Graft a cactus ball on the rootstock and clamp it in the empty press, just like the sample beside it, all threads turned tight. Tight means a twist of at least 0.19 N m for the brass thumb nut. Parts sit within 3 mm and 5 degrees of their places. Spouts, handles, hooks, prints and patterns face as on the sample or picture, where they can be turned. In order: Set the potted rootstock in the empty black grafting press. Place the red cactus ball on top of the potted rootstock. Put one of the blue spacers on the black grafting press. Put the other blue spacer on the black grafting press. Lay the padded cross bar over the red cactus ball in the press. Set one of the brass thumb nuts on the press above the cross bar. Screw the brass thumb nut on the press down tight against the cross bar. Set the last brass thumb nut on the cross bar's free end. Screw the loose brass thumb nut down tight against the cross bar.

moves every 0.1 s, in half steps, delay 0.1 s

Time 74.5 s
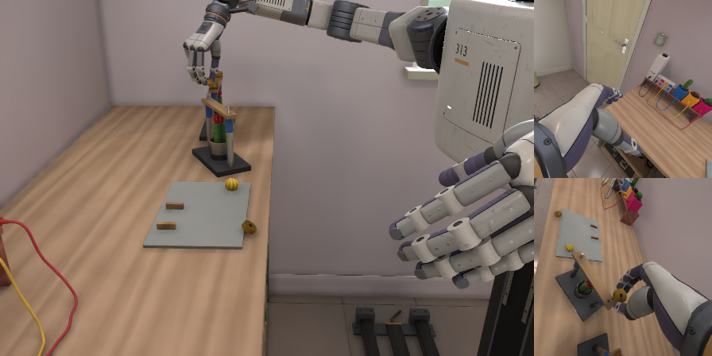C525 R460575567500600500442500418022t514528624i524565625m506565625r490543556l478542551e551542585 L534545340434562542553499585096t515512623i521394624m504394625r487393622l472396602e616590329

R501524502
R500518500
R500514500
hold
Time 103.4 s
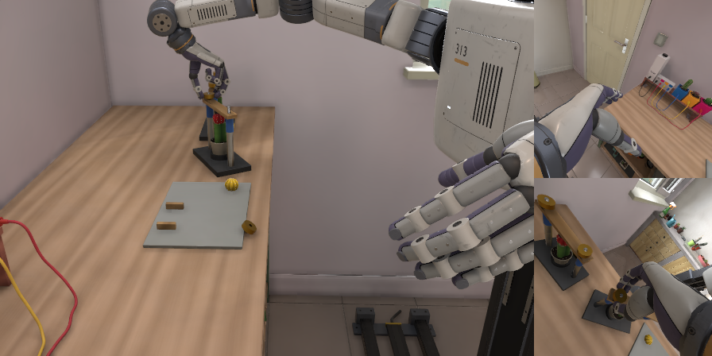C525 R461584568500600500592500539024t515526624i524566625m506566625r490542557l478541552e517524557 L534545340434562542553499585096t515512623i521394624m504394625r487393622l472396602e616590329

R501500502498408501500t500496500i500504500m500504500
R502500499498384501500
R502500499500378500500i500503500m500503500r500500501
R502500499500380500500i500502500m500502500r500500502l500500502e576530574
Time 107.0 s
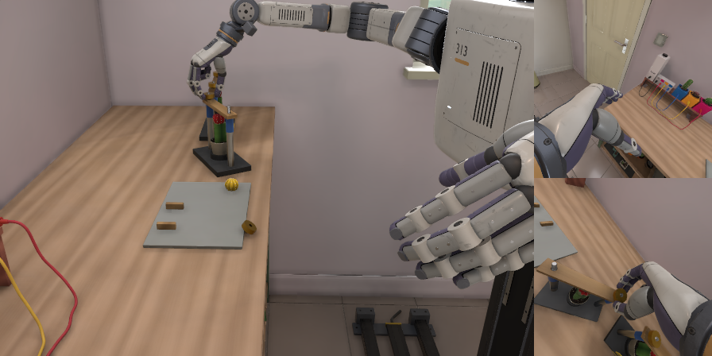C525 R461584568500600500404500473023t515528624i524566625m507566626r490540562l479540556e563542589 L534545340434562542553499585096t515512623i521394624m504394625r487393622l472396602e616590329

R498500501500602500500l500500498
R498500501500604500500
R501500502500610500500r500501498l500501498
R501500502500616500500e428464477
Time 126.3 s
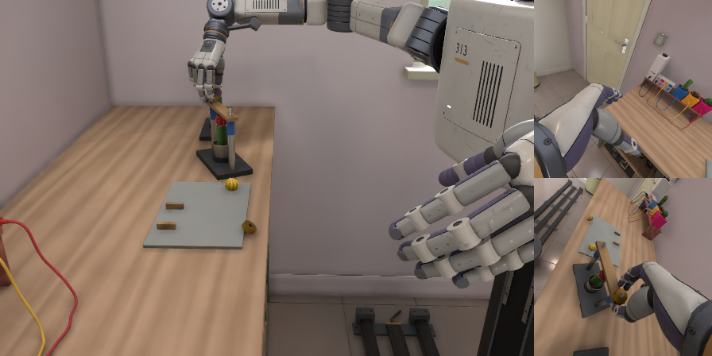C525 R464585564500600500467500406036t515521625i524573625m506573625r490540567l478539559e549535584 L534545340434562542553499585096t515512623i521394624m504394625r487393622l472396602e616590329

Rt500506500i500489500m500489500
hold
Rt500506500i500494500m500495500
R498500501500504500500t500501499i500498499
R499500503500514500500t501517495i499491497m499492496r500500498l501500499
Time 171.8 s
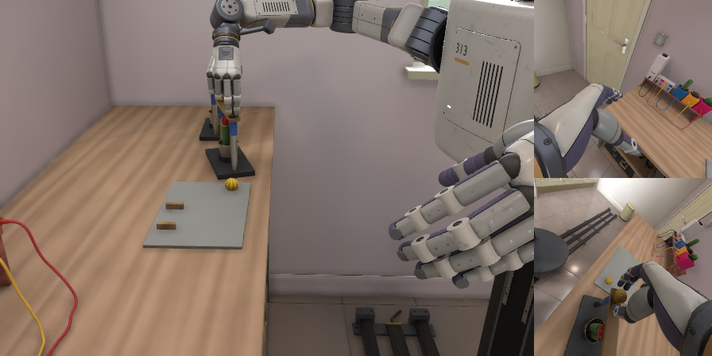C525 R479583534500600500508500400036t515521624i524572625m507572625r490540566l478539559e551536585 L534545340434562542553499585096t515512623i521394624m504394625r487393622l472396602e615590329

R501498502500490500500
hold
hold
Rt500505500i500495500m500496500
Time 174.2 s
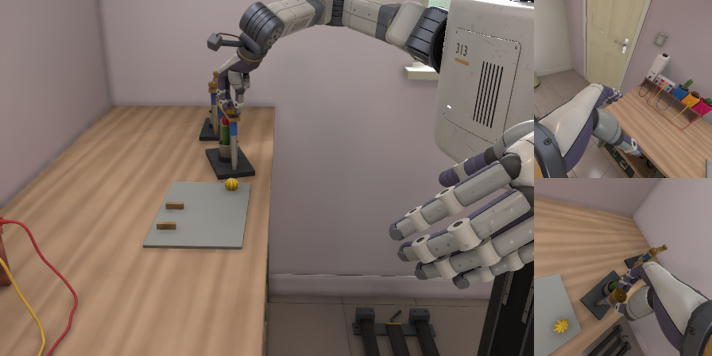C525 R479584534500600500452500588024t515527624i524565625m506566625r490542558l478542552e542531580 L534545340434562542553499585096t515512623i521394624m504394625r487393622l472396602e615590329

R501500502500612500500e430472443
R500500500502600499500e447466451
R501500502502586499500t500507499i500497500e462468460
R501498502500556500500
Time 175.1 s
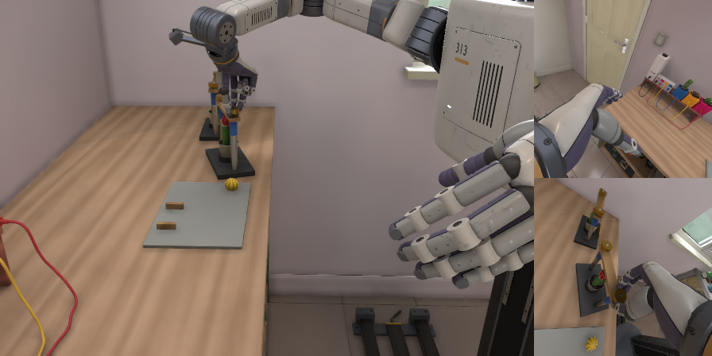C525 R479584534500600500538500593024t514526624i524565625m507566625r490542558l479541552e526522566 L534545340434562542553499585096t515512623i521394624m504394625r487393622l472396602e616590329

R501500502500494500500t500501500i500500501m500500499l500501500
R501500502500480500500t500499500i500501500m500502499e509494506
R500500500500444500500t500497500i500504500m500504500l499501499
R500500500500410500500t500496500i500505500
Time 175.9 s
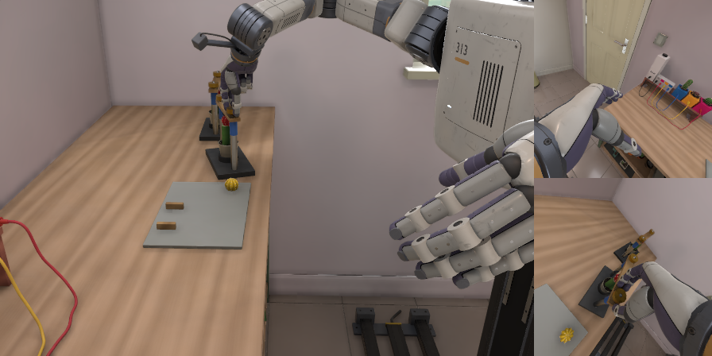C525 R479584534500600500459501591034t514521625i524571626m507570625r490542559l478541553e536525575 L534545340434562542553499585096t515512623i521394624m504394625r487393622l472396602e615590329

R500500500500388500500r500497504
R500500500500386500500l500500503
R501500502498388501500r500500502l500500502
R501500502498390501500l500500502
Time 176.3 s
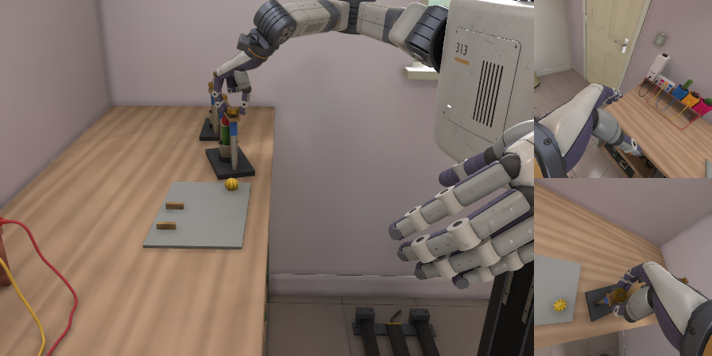C525 R479584534501600500407501538035t514522625i523572626m507572625r490539563l478540558e555537586 L534545340434562542553499585096t515512623i521394624m504394625r487393622l472396602e615590329

R501500502498394501500r500501501
R498500501498396501500r500501501
R498500501498396501500r500501501
R498500501498396501500r500501502
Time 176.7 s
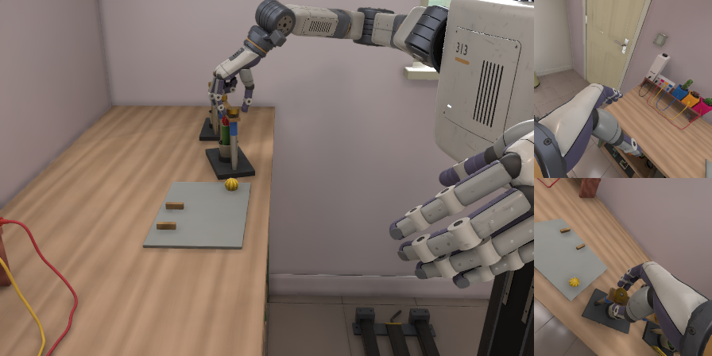C525 R479584534500600501405501468035t514522625i523572626m507572625r490540565l478539559e568546590 L534545340434562542553499585096t515512623i521394624m504394625r487393622l472396602e616590329

R498500501497396499500
R498498501498394501500
R498500501500392500500
R500500500500388500500
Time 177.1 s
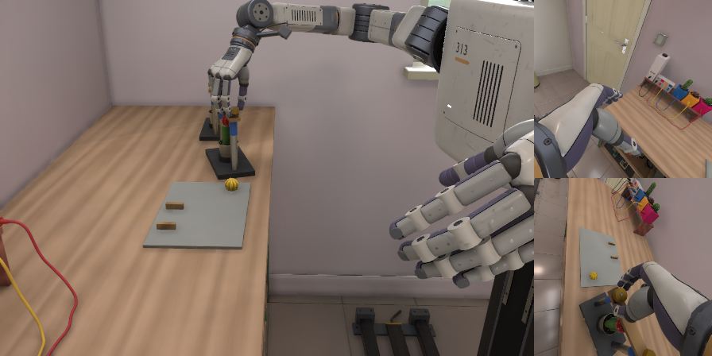C525 R479584534500600500448500415035t514522625i523572626m507572625r490541566l478539559e565543589 L534545340434562542553499585096t515512623i521394624m504394625r487393622l472396602e616590329

R499498498500396500500
R499500498498412501500
R499500498500440500500
R500500500500472500500
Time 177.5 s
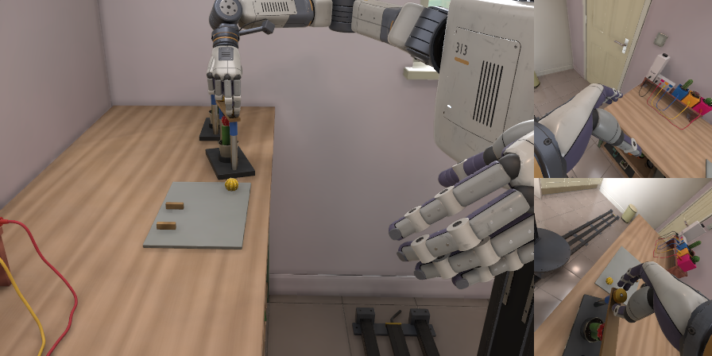C525 R479584534500600500511500401035t514522625i523572626m507572625r490541566l478539559e550536584 L534545340434562542553499585096t515512623i521394624m504394625r487393622l472396602e616590329

hold
hold
hold
Rt501506500i500493500m500495500
R500500500500504500500
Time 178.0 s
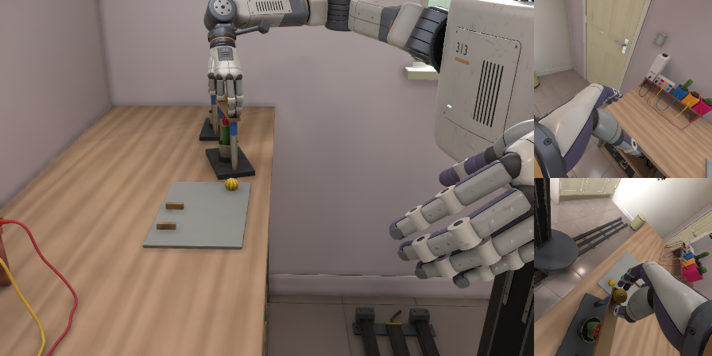C525 R479584534500600500517500402035t514522625i523572626m507572625r490541566l478539559e547535583 L534545340434562542553499585096t515512623i521394624m504394625r487393622l472396602e616590329

R500500500500512500500t500505500m500494500
R500500500500528500500t500503499i500497499m500498499r500500499
R500500500500558500500t501507498i500496498m500497498r500500497l501500498
R501500502500588500500
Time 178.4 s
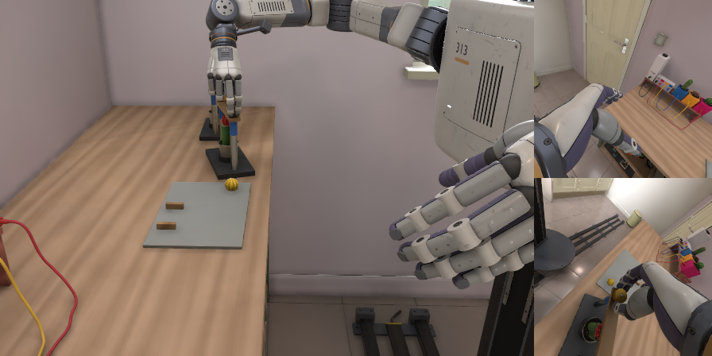C525 R479584534500600500509500400025t515526625i524566626m507567626r490541566l478539559e549535584 L534545340434562542553499585096t515512623i521394624m504394625r487393622l472396602e616590329

R501500502500606500500t501507498i499496499m499496499r500500497l501500497e583544525
R500500500500612500500t501506499r500500497
R500500500500608500500i499495499l500500498e560540511
R500500500500606500500m500496499r499500497l500500498
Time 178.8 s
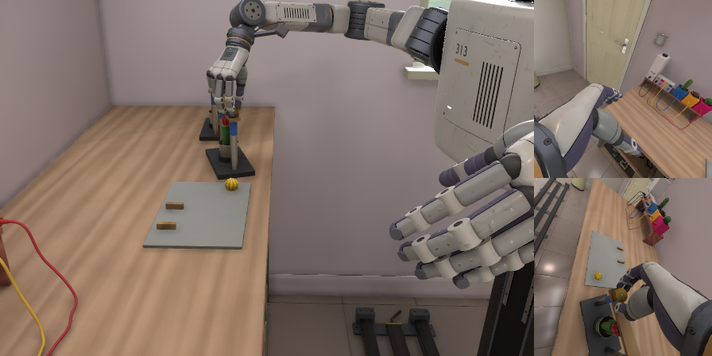C525 R479584534501600500447501415023t515528624i524566625m506567625r491541562l479539556e563543589 L534545340434562542553499585096t515512623i521394624m504394625r487393622l472396602e615590329

R500500500500604500500
R500500500501604502500r500501497l500501498
R500500500501604502500
R500500500500608500500
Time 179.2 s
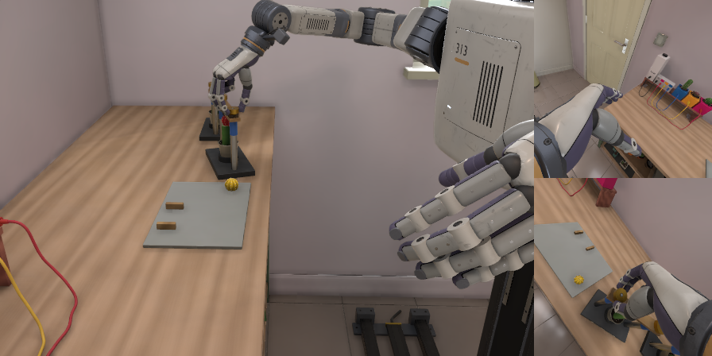C525 R479584534501600500405501469023t515528624i524566625m506567625r490541559l479540554e568545590 L534545340434562542553499585096t515512623i521394624m504394625r487393622l472396602e615590329

R499500503500612500500
R498500501500614500500r499501499l500501499
R498500501500612500500e401446461
R498500501500612500500
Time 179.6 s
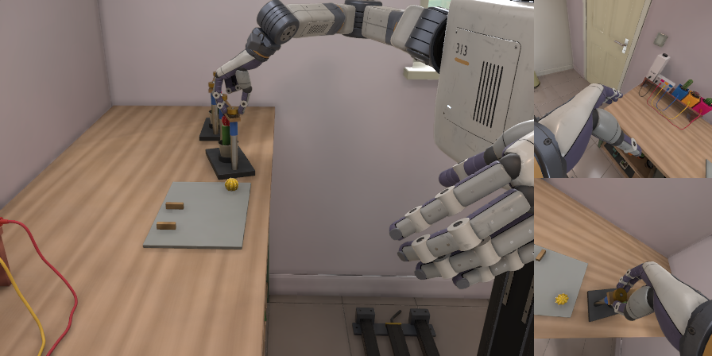C525 R479584534500600500408500540023t516528624i524566625m506566625r490542558l479541553e557539587 L534545340434562542553499585096t515512623i521394624m504394625r487393622l472396602e615590329

R499498503502612499500e402442447
R501500502502612499500
R501498502502612499500
R500500500500612500500e431472445
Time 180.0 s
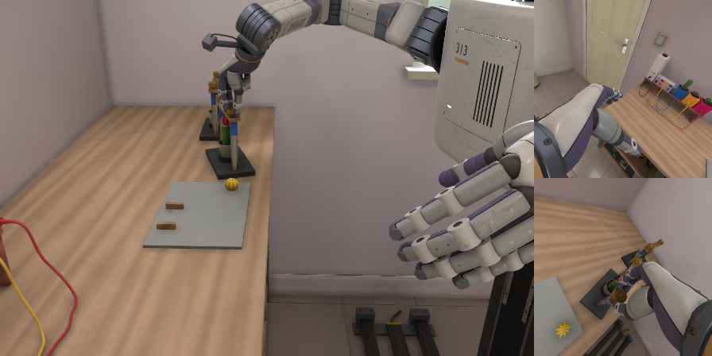C525 R479584534500600500460500592023t516527624i524565625m506566625r490542557l478541552e538529577 L534546340434562542553499585096t515512623i521394624m504394625r487393622l472396602e615590329

R500500500500600500500e447468451
R501498502500586500500e461466458
R501498502502556499500
R500498500500526500500
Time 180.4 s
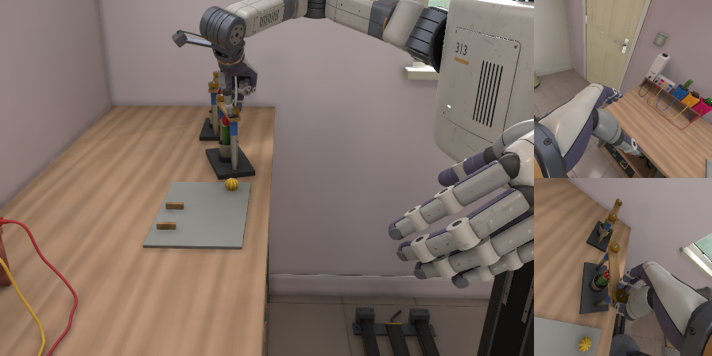C525 R479584534500600500527500596023t515527624i524565625m506566625r490542557l478541552e527523568 L534545340434562542553499585096t515512623i521394624m504394625r487393622l472396602e615590329

R502500499500506500500
hold
hold
R500498500500496500500t500505499i500498500m500499500
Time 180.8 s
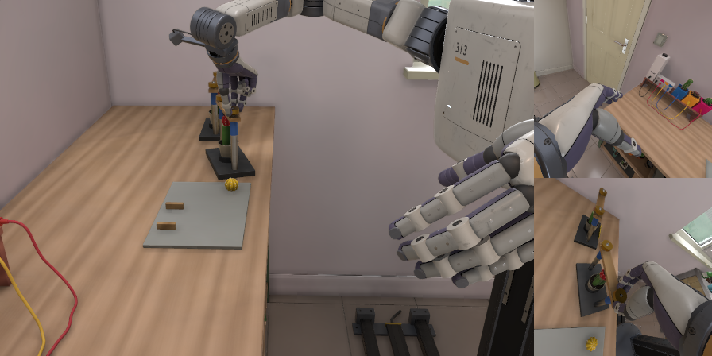C525 R479584534500600500538500593023t515527624i524565625m506566625r490542557l478541552e526522566 L534545340434562542553499585096t515512623i521394624m504394625r487393622l472396602e615590329

R501498502500484500500t500501500i500499500
R501500502500450500500t500498500i500501500m500501500e521496518
R501500502500414500500t500496500i500503500m500504500
R502500499500392500500t500496500i500505500m500505500
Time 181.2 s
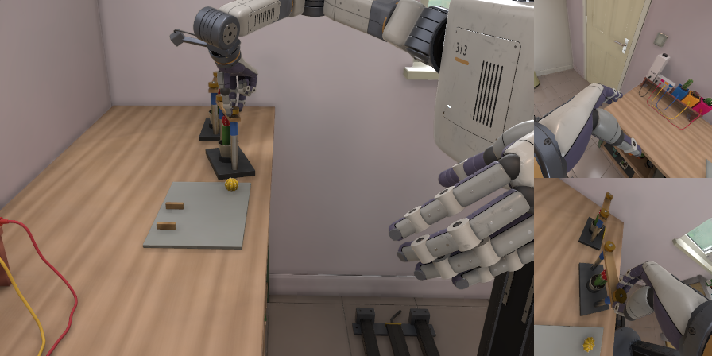C525 R479584534500600500526500597025t516525625i524565626m506566625r490542557l478541552e527522568 L534545340434562542553499585096t515512623i521394624m504394625r487393622l472396602e615590329

R502500499500388500500
R500500500498388501500i500503500r500500502l500499502
R500500500498386501500m500501500l500499504
R500500500500386500500r500498506
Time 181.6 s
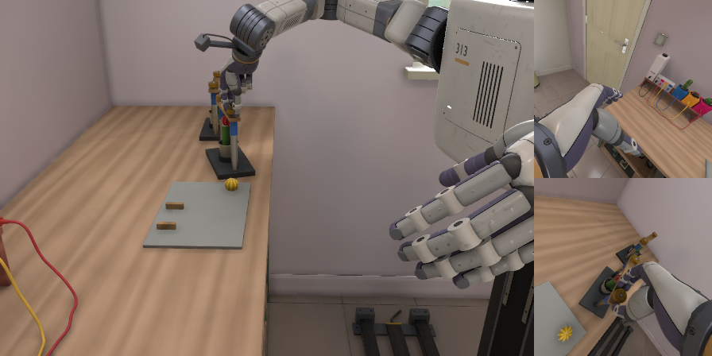C525 R479584534500600500454500589034t515522625i524570626m506571625r490542558l478541553e539527578 L534545340434562542553499585096t515512623i521394624m504394625r487393622l472396602e615590329

R501500502500388500500r500499505l501499504
R501500502500388500500i500501500r500501503l501499503
R501500502498388501500r500500502l501499503
R498500501498390501500r500500502
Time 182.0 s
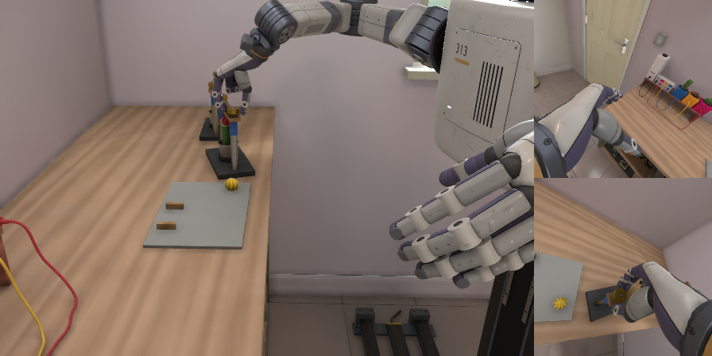C525 R479584534501600500406501533035t515522625i524571626m506572625r490541564l478540558e558540587 L534545340434562542553499585096t515512623i521394624m504394625r487393622l472396602e615590329

R498500501498396501500
R498500501498398501500r500499501e523522502
R498500501497398499500
R498500501497396499500
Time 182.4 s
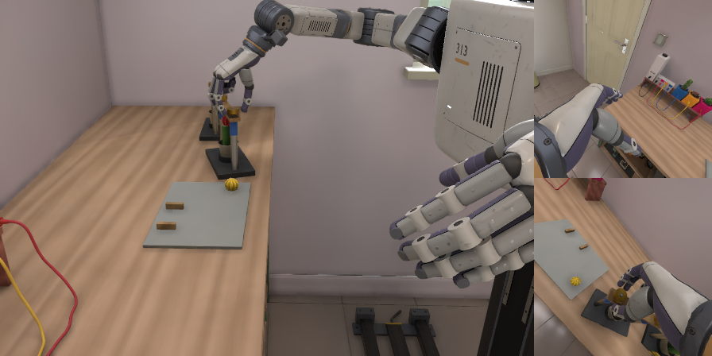C525 R479584534501600501407501463035t515521625i524572626m506572625r490541566l479539560e568547590 L534545340434562542553499585096t515512623i521394624m504394625r487393622l472396602e615590329

R500502500500394500500
R500500500498390501500
R499498498498388501500
R500498500498394501500
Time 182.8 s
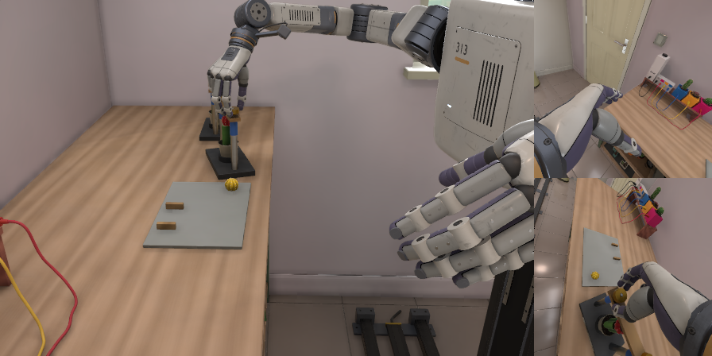C525 R479584534500600501453501412035t515521625i524572626m506572625r490540566l479539560e562542588 L534545340434562542553499585096t515512623i521394624m504394625r487393622l472396602e616590329

R499500498500408500500
R500500500500434500500
R499500498500466500500
hold
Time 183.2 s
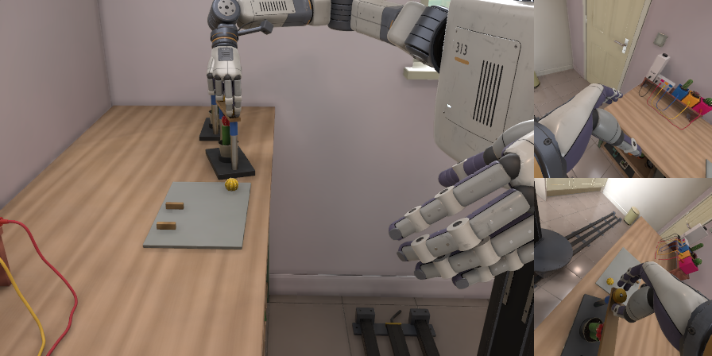C525 R479584534500600500513500401035t515521625i524572626m506572625r490540566l479539560e548534583 L534545340434562542553499585096t515512623i521394624m504394625r487393622l472396602e616590329

hold
R501500502
Rt500506500i500494500m500495500
hold
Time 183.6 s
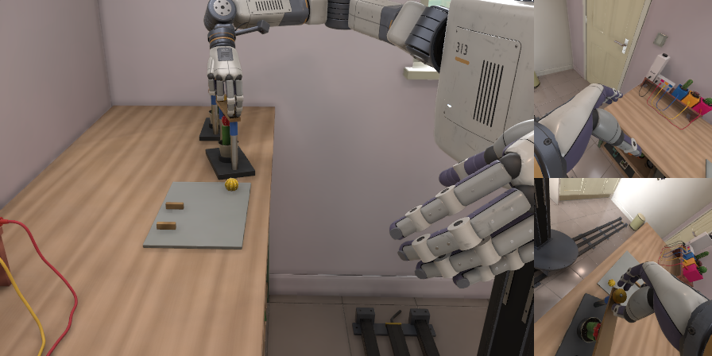C525 R479584534500600500517500401035t515521625i524572626m506572625r490540566l479539560e547533583 L534545340434562542553499585096t515512623i521394624m504394625r487393622l472396602e616590329

R500500500500502500500t499506500i500494500m500495500
R500500500500512500500t500504499i499498499m500498499
R500500500500526500500t500507498i499497499m500497499r500500497l500500498
R500500500500558500500m500498499l501500497
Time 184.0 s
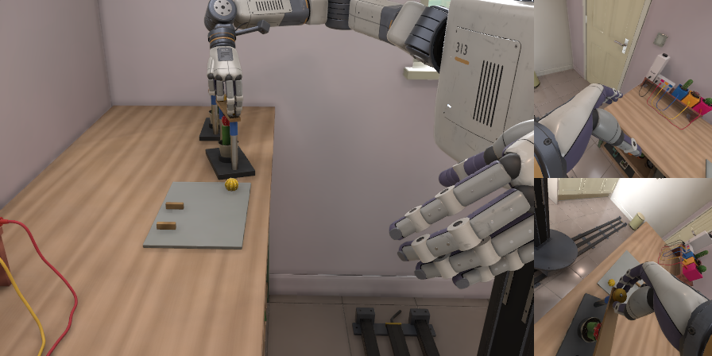C525 R479584534500600500514500401025t515526625i524566626m506567625r490540566l479539560e548534583 L534545340434562542553499585096t515512623i521394624m504394625r487393622l472396602e616590329

R500500500500588500500t501507498i500496499m500497499r500500497
R500500500501606502500r500500497l501501497
R500500500501610502500r500500497
R500500500500608500500r500500497l500500498e564544514
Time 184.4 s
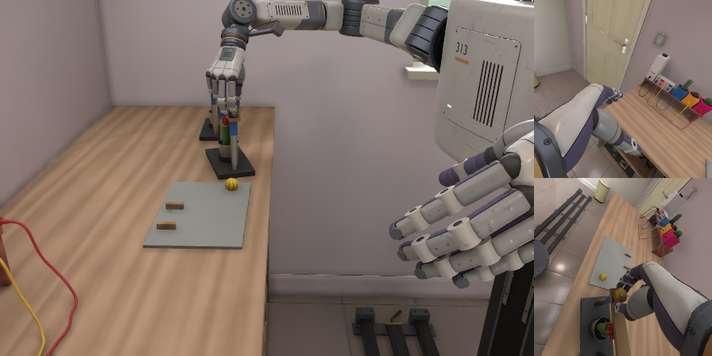C525 R479584534500600501465501406023t515528624i524566625m506566625r490540562l479539556e559540588 L534545340434562542553499585096t515512623i521394624m504394625r487393622l472396602e616590329

R500500500498604501500r500501497l500500498
R500500500498602501500
R500500500500602500500
R500500500500606500500t501506499m500497499r500501499l500501499
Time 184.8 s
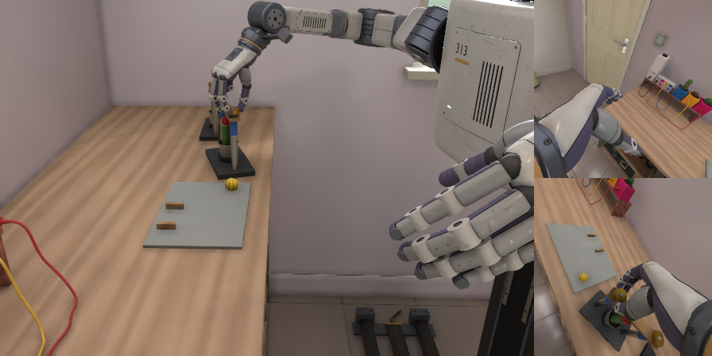C525 R479584534500600500413500452023t515528624i524566625m506566625r490541559l479540553e569546590 L534545340434562542553499585096t515512623i521394624m504394625r487393622l472396602e615590329

R497500499500610500500
R497500499500610500500
R498500501500610500500
R498500501500612500500
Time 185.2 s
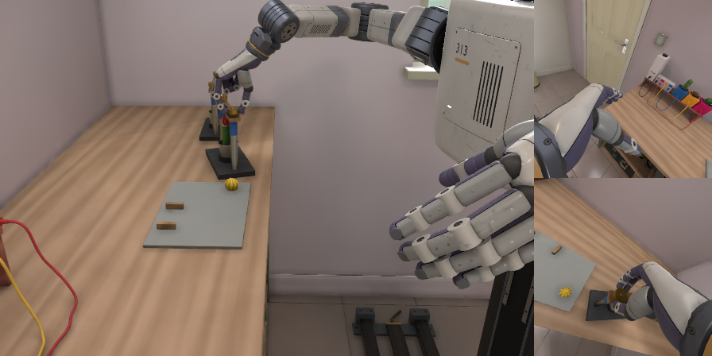C525 R479584534500600500402500520023t515528624i524566625m506566625r490541558l478541552e562542588 L534545340434562542553499585096t515512623i521394624m504394625r487393622l472396602e615590329

R498500501502612499500e397440455
R498500501502614499500
R498498501502614499500
R500500500502612499500
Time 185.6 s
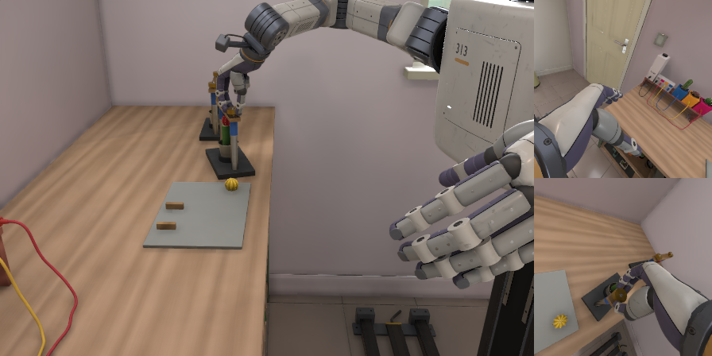C525 R479584534500600500442500582023t515527624i524565625m506566625r490541558l478541552e543531580 L534545340434562542553499585096t515512623i521394624m504394625r487393622l472396602e615590329

R500500500499612498500e427474442
R500500500499604498500e443470449
R500500500499588498500e461464458
R500498500500560500500
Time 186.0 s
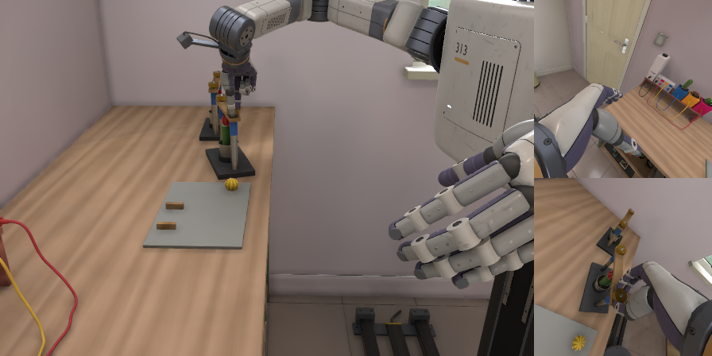C525 R479584534500600500512500599023t515527624i524565625m506566625r490541558l478541552e529526570 L534545340434562542553499585096t515512623i521394624m504394625r487393622l472396602e615590329

R500498500500530500500
R501500502
hold
hold
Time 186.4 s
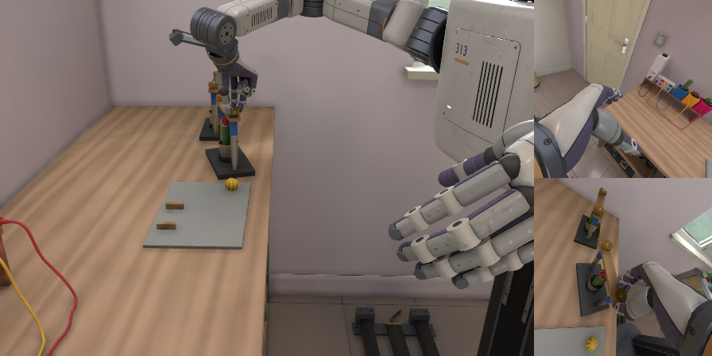C525 R479584534500600500538500592023t515527624i524565625m506566625r490541558l478541552e526523566 L534545340434562542553499585096t515512623i521394624m504394625r487393622l472396602e615590329

R500500500500494500500t501505499i499498500m500498500r500501500
R500500500500484500500t500501500i500499500m500499500r500501500
R501500502500450500500t500499500i500501500m500501500r500499500e521494518
R501500502500416500500t500496500i500503500m500504500r500499500
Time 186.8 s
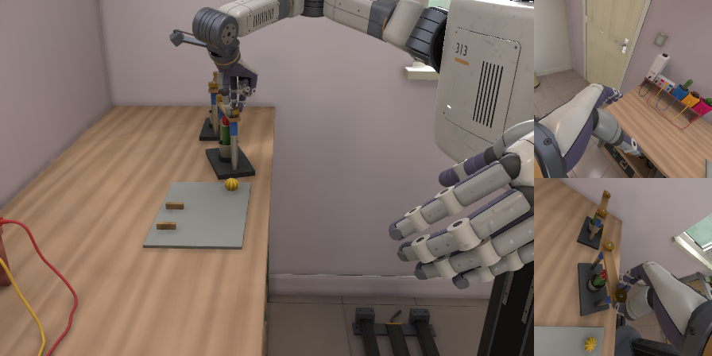C525 R479584534500600500531500595024t515526624i524566625m506566625r490542558l478541552e526523567 L534545340434562542553499585096t515512623i521394624m504394625r487393622l472396602e615590329

R500500500500394500500t500496500i500505500m500505500
R500500500500388500500
R500500500500386500500r500500502l500500502
R502500499500388500500i500501500m500501500r500500504l501498503
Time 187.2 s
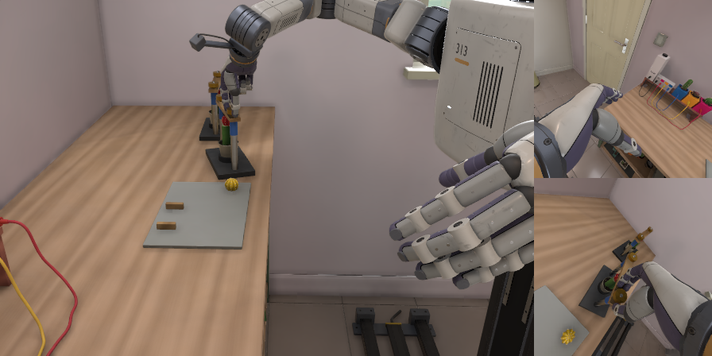C525 R479584534500600500463500593033t515523624i524570625m506571625r490541558l478541553e536525575 L534545340434562542553499585096t515512623i521394624m504394625r487393622l472396602e615590329

R502500499500388500500r500499503l501497503
R501500502498388501500r500500502l501498503
R499500503498386501500r500500502l500500502
R499500503498386501500l500500502
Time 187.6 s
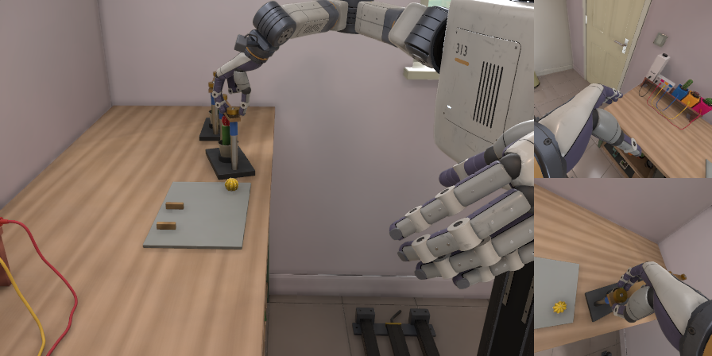C525 R479584533501600500409501542034t515522624i524571625m506571625r490541562l479538557e553537586 L534545340434562542553499585096t515512623i521394624m504394625r487393622l472396602e615590329

R500500500498392501500i499501500r500500502
R500500500498396501500r500500502l500500502
R498500501498398501500e523520502
R498500501498398501500r500500502l500501501
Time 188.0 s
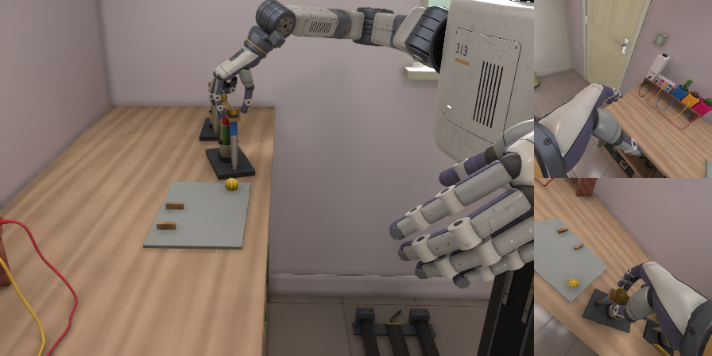C525 R479584534500600501404501471034t515522624i523572625m506571625r491541564l479538559e568546589 L534545340434562542553499585096t515512623i521394624m504394625r487393622l472396602e615590329

R498500501497396499500
R498502501500394500500
R498500501500392500500
R500500500500388500500
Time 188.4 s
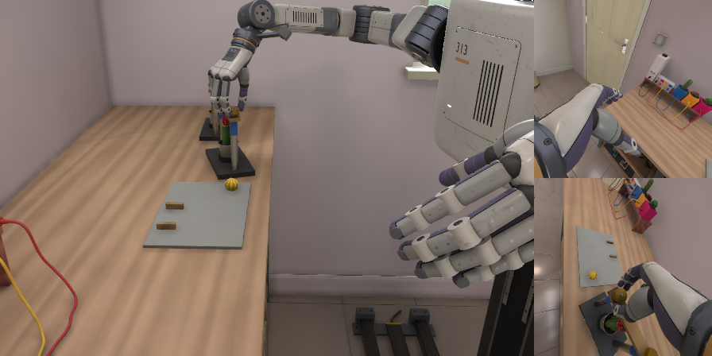C525 R479584534500600500445500416034t515522624i523572625m506571625r491541566l479539559e565544589 L534545340434562542553499585096t515512623i521394624m504394625r487393622l472396602e616590329

R500498500500394500500
R499498498498408501500
R499498498498434501500
hold
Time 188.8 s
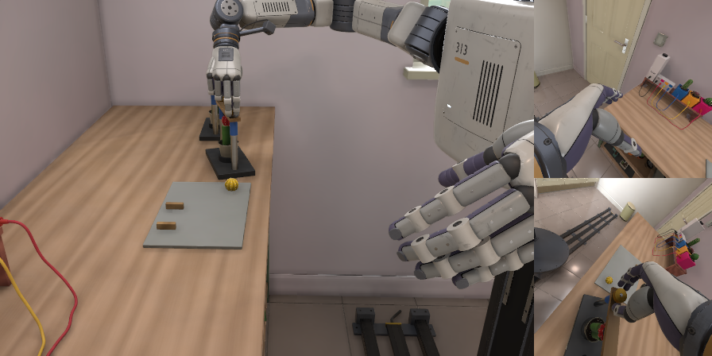C525 R479584534500600500508500400034t515522624i523572625m506571625r491541566l479539559e551535585 L534545340434562542553499585096t515512623i521394624m504394625r487393622l472396602e616590329

R502500499500490500500
hold
hold
Rt500505500i500495500m500495500
R498500501502502499500
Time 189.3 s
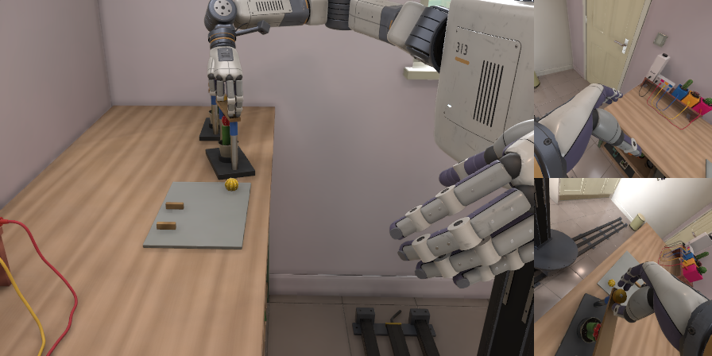C525 R479584534500600500517500401034t515522624i523572625m506571625r491541566l479539559e547534583 L534545340434562542553499585096t515512623i521394624m504394625r487393622l472396602e616590329

R500500500500512500500t500505500i500495500m500495500
R500500500500528500500t500502500i501500500m500500499
R501500502500560500500t500506498i500499499m500499499r500500498l500500498
R501500502500588500500t500504499r499500497l501500497
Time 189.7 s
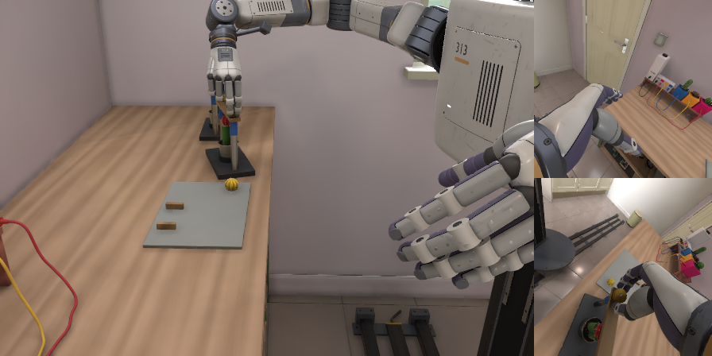C525 R479584534500600500509500400026t515526625i524567625m506567625r491541566l479539559e549535584 L534545340434562542553499585096t515512623i521394624m504394625r487393622l472396602e615590329

R502500499500606500500t501504499i500498500m500498500
R502500499500610500500t501504499m500497500r500500497l500501498e574548519
R502500499500608500500t501505499i500497500r500500497l500501498
R501500497499604503500t501506499m500496499l500501498
